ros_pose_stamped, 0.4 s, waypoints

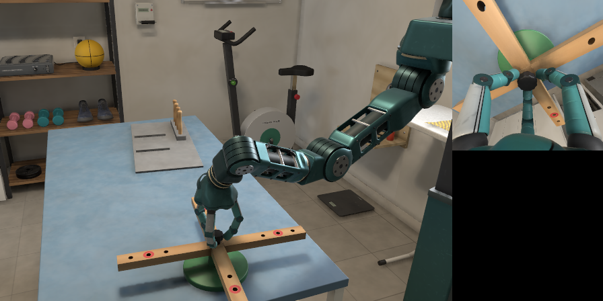R 176 578 101, 0 0 -100, -98 -17 0, 33, tips 0 -26 152, 22 13 152, -21 12 153. Base. Camera -493 1038 673, 74 -54 -40, -58 -81 2
pose: {position: {x: 0.1757, y: 0.5780, z: 0.1011}, orientation: {x: 0.766, y: -0.643, z: 0.000, w: 0.002}}
gripper: {position: 0.0335}
thumb: {thumb_x: 0.0000, thumb_y: -0.0257, thumb_z: 0.1523}
index: {index_x: 0.0219, index_y: 0.0126, index_z: 0.1524}
middle: {middle_x: -0.0209, middle_y: 0.0121, middle_z: 0.1529}
base: {forward: 0.0000, left: 0.0000, turn_left: 0.000}

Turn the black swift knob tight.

pose: {position: {x: 0.1767, y: 0.5779, z: 0.1010}, orientation: {x: 0.961, y: -0.275, z: -0.001, w: 0.001}}
gripper: {position: 0.0302}
thumb: {thumb_x: 0.0000, thumb_y: -0.0225, thumb_z: 0.1523}
index: {index_x: 0.0199, index_y: 0.0112, index_z: 0.1529}
middle: {middle_x: -0.0180, middle_y: 0.0097, middle_z: 0.1525}
